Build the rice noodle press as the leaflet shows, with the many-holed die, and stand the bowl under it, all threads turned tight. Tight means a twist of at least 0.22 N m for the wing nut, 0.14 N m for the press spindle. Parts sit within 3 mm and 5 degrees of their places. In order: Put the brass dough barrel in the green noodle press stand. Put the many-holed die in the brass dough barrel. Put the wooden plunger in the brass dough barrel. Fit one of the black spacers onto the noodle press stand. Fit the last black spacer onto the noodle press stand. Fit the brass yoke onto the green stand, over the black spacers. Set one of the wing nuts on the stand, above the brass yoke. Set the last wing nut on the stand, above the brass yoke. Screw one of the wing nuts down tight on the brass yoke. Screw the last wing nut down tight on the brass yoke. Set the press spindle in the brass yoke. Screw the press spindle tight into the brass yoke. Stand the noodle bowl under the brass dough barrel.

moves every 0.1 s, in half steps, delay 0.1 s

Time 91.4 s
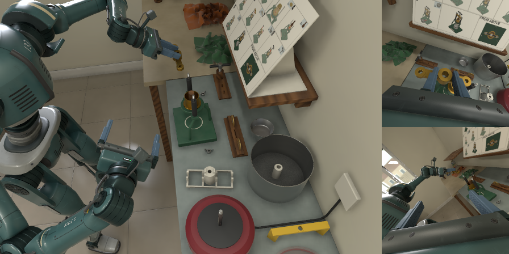C551 R461640362504517599590542489110e396671299 L484660455580558515519500402034e423637520

L495548417500506500500
L506538436502506499500
L514526457
L512512481
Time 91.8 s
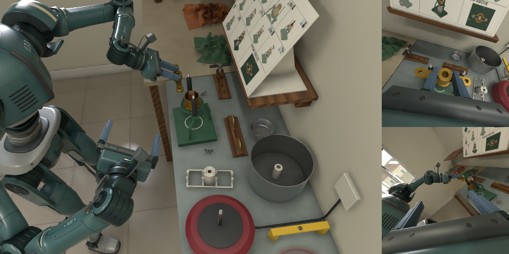C551 R461640361504517599590542489110e396671299 L485669441581557513515500401034e431643509

L503504493
L499498498
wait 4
L500496500
hold
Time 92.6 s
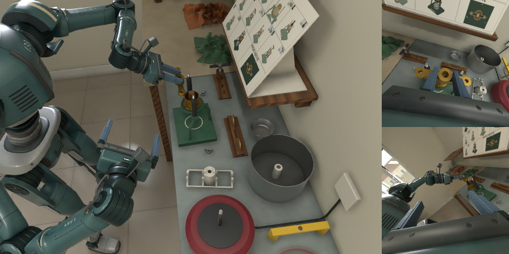C551 R460640361504517599590542489110e396671299 L485670440581557513515500401034e431643508

hold
hold
L510500501
L521500504
L531500505499502498500
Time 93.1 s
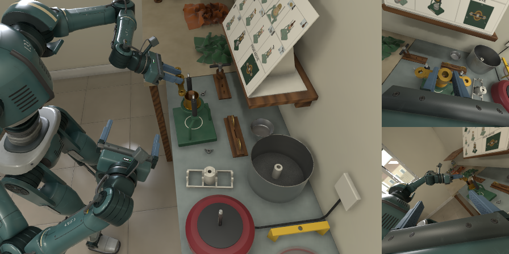C551 R460640361504517599590542489110e396671299 L487670440581557513515500401034e431643508

L533500504
L531502505
L523502503500500500500
L514500501
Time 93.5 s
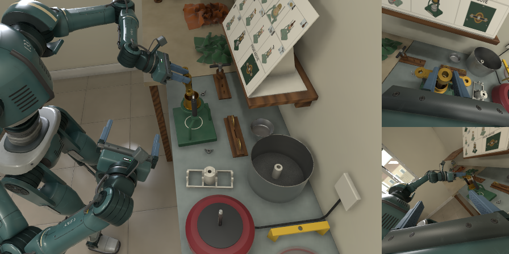C551 R460640362504517599590542489110e396671299 L494670441581557512514500401034e431643508

L507500500
L503508501
L500514500
L500518500
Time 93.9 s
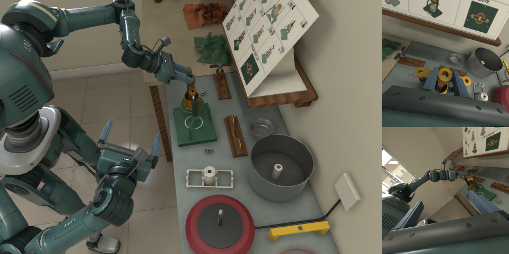C551 R460640361504517599590542489110e396671299 L495672441581557512514500401034e431644508

L500516500
L498510501
hold
hold
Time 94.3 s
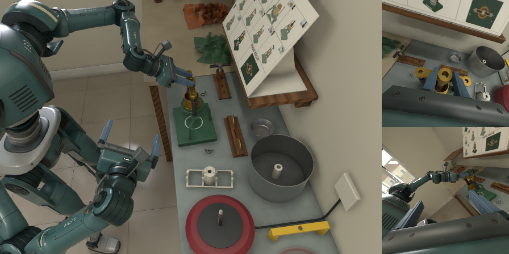C551 R461640361504517599590542489110e396671299 L495675442581557512514500401034e431645508

hold
L499510498
L500522500
L500526500
L500516500
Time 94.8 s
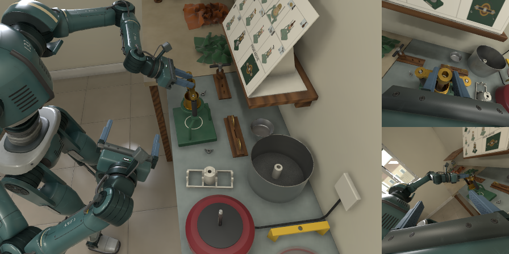C551 R460640361504517599590542489110e396671299 L495678442581557512514500401034e430646508

L497506499
hold
hold
hold
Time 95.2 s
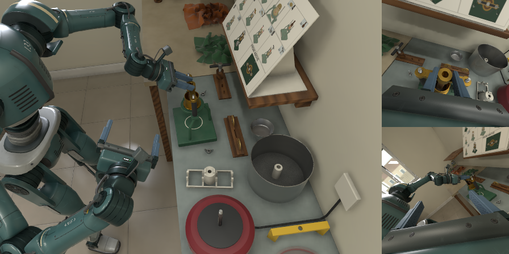C551 R460640361504517599590542489110e396671299 L495680441581557512514500401034e430647508

hold
L500500500
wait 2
L500502500500500500513
hold
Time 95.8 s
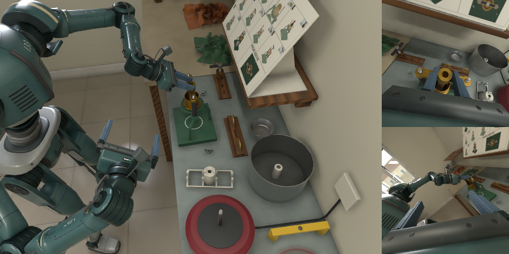C551 R460640361504517599590542489110e396671299 L495680441581557512514500401035e430647508

hold
hold
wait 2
L497498499
L482484497
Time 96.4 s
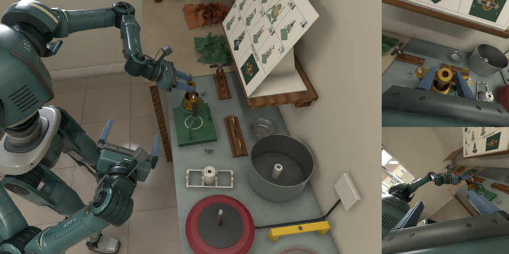C551 R460640361504517599590542489110e396671299 L495680441581557512514500401047e430647508

L465466495
L459460494
L464464494
L479478496
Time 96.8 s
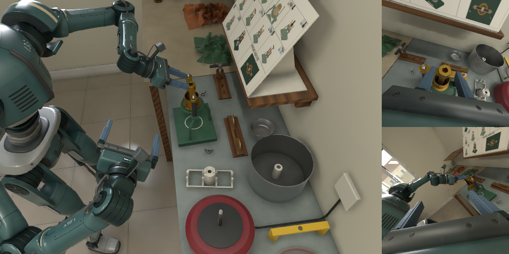C551 R460640361504517599590542490110e396671299 L488674441581557511514500401047e430645509

hold
L500500500
hold
L498502501501500502489
L489512516501500506500
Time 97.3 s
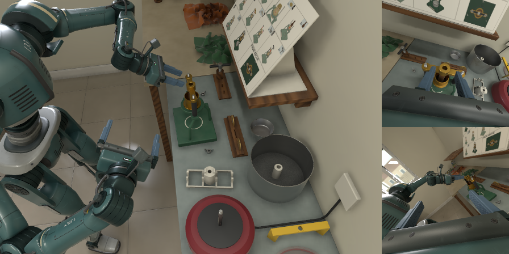C551 R460640361504517599590542489110e396671299 L486672440581557512514500401047e431644509

L478524537503502512500
L470542560501502518500
L472556575501500521500
L479564582500500523500
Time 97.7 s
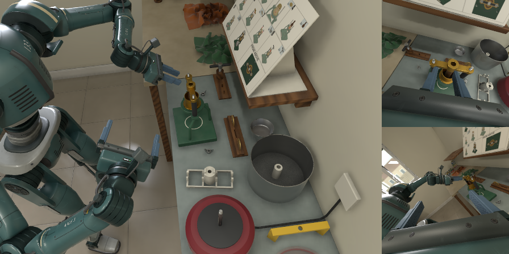C551 R460640361504517599590542490110e396671299 L482678449576564512513502401036e422644518

L486566583499498526500
L498570578496496525500
L512574572494496522500
L526578564494494517500e479496515
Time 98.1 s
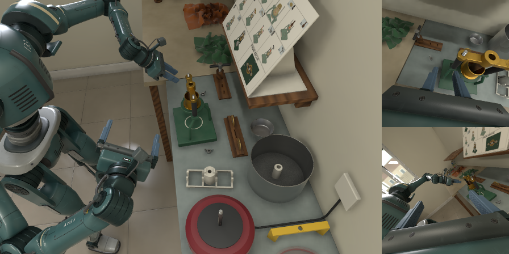C551 R460640361504517599590542489110e396671299 L480693466563577512514503401036e411642527

L535580556496494512500
L542582547497494507500
L543584542496494505500
L546582538497494502500
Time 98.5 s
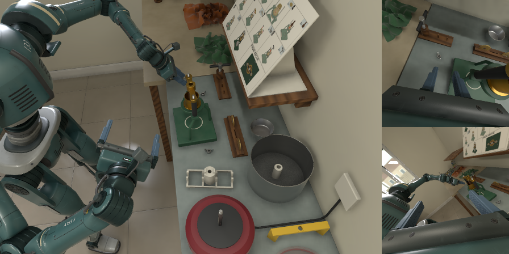C551 R460640361504517599590542489110e396671299 L488710477556582512518502402036e411645527

L546578533497494499500
L538566524499494498500
L530548515
L516526507
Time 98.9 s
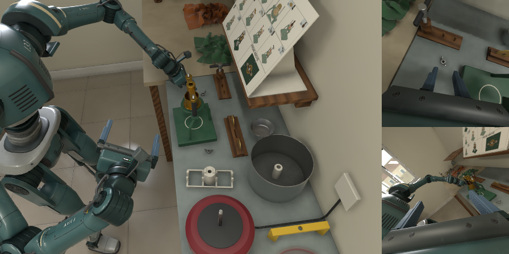C551 R460640362504517599590542489110e396671299 L497725483555583513523500403036e415651522

L507508503
L500500500500498500500
hold
hold
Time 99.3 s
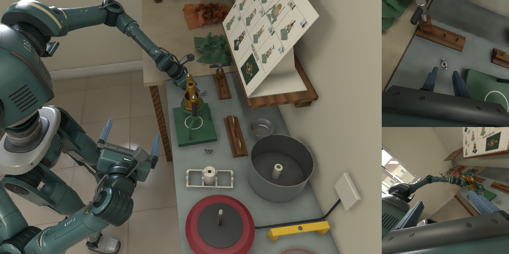C551 R460640361504517599590542489110e396671299 L498727484555582513524500403036e415651522

L511512503501500497500
L521526508
L527534510
L526532508500502500500
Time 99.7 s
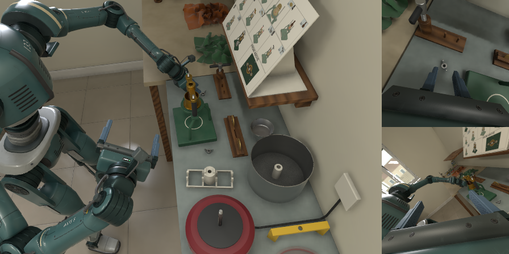C551 R460640361504517599590542489110e396671299 L501730485556582514524500403036e417653519

L523530507
L520528507
L516524504
L513518502
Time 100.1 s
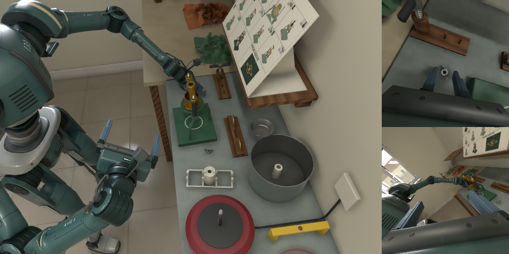C551 R460640362504517599590542489110e396671299 L506737486556582513523500403036e419656515

L507510503
hold
hold
hold
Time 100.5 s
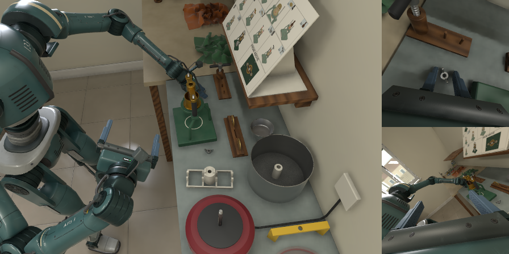C551 R460640361504517599590542489110e396671299 L507739487556582513523500403036e420657514

L500500500500500500464
hold
hold
hold
hold
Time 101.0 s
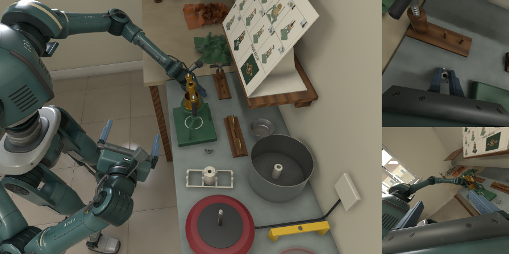C551 R460640361504517599590542489110e396671299 L507739487556582513523500403016e420657514

hold
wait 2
L496478498500502500500
L491452496500508500500
L475430489499514503500
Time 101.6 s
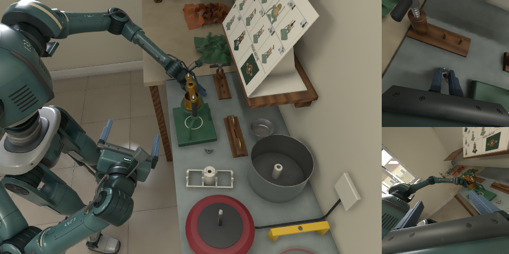C551 R461640361504517599590542489110e396671299 L506734486556582512520500402016e419655517

L458420481499518505500
L447418469497522507500
L443418459497522507500
L444422452497522507500
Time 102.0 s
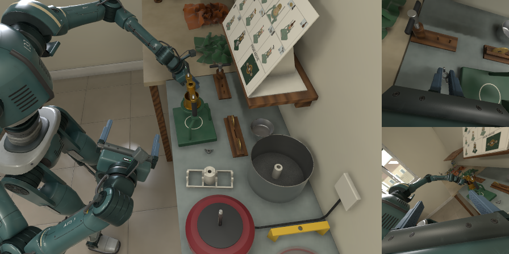C551 R460640361504517599590542490110e396671299 L496717481554584503506499400016e412645526

L447424446497520507500
L450428439497520507500
L454430430497520507500
L459432424496520505500e512476497
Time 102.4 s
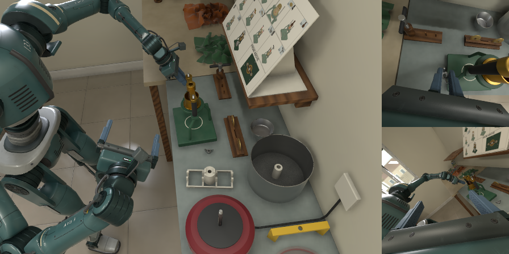C551 R460640362504517599590542490110e396671299 L485702468551586494492497400016e410640529

L466434420496520505500
L475436415495518503500
L482438411497518502500
L495440410497518499500
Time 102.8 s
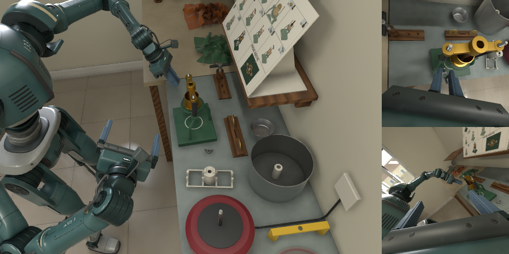C551 R460640362504517599590542490110e396671299 L479688451547587484479494403016e416637525

L511442412498518497500
L530444417500516493500
L543448428503514489500
L550460447503512486500
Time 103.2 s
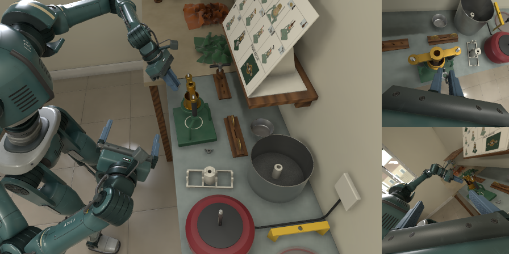C551 R460640361504517599590542489110e396671299 L484676434549585479467496406016e428635515

L548476467503508486500
L529490485501504490500
L511496496
hold
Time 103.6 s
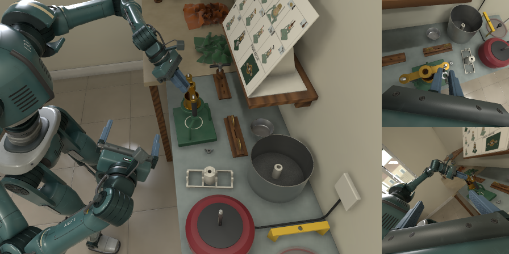C551 R460640361504517599590542489110e396671299 L491673429554581478463500407016e431635510

hold
L505502497
L513504495501500502500
L521504492
L524504490
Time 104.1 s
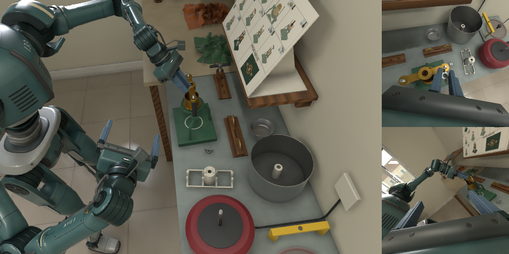C551 R460640362504517599590542489110e396671299 L492674428553582479463500407016e433635509

L524504490
L518504491
L511504496
L506504499
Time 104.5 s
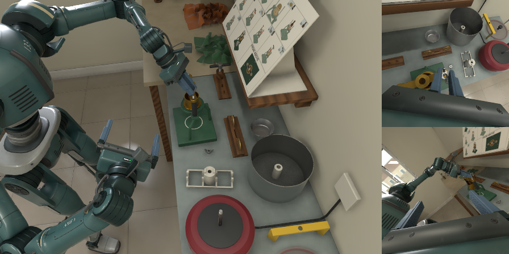C551 R460640361504517599590542489110e396671299 L497674427553582479463500407016e434636506

L502510499
L502518499
L500522500
L500520500
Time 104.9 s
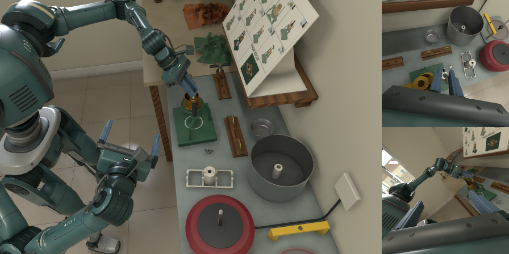C551 R460640361504517599590542489110e396671299 L497677426553582479463500407016e434637506

L500512500
hold
L500500500501500502500
hold
hold
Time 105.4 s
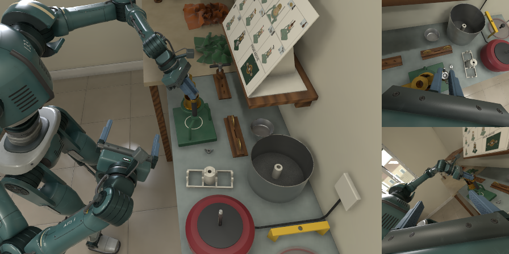C551 R460640362504517599590542489110e396671299 L497679426553582479463500407016e434638506

L500502500500500500518
hold
hold
hold
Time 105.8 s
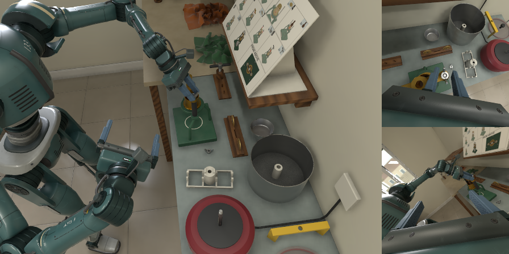C551 R460640361504517599590542489110e396671299 L497679426553582479463500407034e434638506

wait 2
L498496501
L487476505
L477456509
L473448509
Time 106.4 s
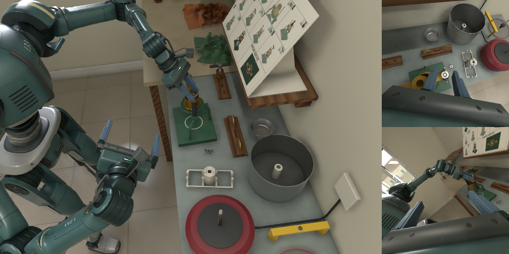C551 R461640361504517599590542489110e396671299 L496676427553582479463500407034e434636507

L476454510
L485472506
hold
hold
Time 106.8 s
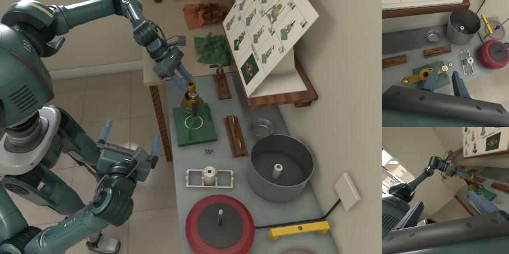C551 R460640361504517599590542490110e396671299 L492669429553582479463500407034e432633509

hold
hold
L476510495504484502503
L456526489505468504500
L452552470503458501500e528518453
